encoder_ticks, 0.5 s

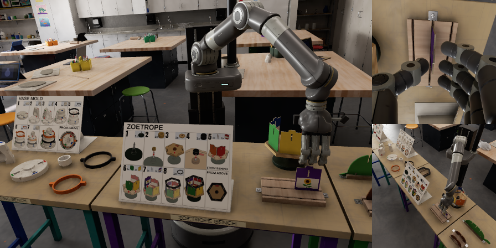R joints -29 56 -1 67 -18 64 22, 690 329 159, 6 0 -100, 98 -18 6, 14, tips 0 -20 176, 30 18 178, 0 18 178, -30 18 178. Torso joints 884. Base. Camera 1516 -49 673, -91 -5 -40, -2 100 -7
1718,2684,2034,2805,1839,2776,2297,14,0,-20,176,30,18,178,0,18,178,-30,18,178,884,0,0,2048

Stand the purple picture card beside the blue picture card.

1718,2737,2032,2776,1848,2756,2314,14,0,-20,176,30,19,178,0,18,178,-30,19,178,884,0,0,2048
